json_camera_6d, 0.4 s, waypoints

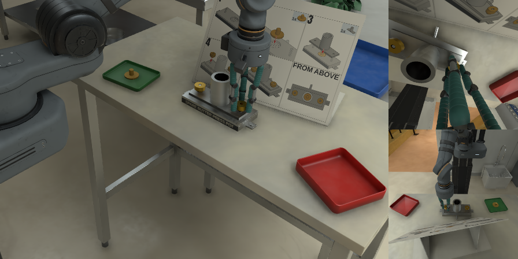R 125 -66 1195, -4 79 60, 91 -22 36, 29. Base. Camera 722, 4 -79 -61
{"arm": {"position": [0.125, -0.066, 1.195], "rotation": [-0.419, -0.565, 0.711, 0.907, -0.222, 0.359], "gripper": 0.029}, "base": [0.000, 0.000, 0.000]}

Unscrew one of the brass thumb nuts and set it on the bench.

{"arm": {"position": [0.125, -0.069, 1.193], "rotation": [-0.977, -0.158, 0.143, 0.209, -0.585, 0.784], "gripper": 0.000}, "base": [0.000, 0.000, 0.000]}
